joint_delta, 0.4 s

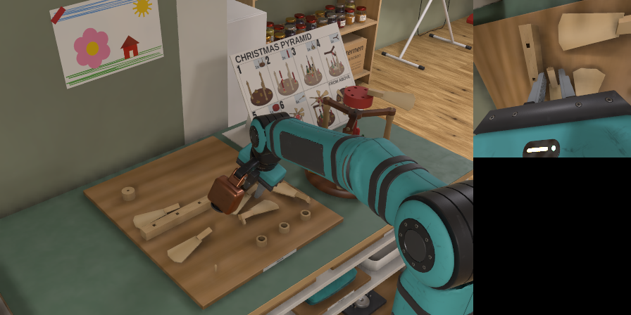R joints 37 -8 118 2 47 -118, 531 -349 35, 32 -22 -92, -92 13 -36, 26. Camera -6 620 848, 43 -72 -55, -86 -52 0

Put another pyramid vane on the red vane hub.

R500499497500506501474
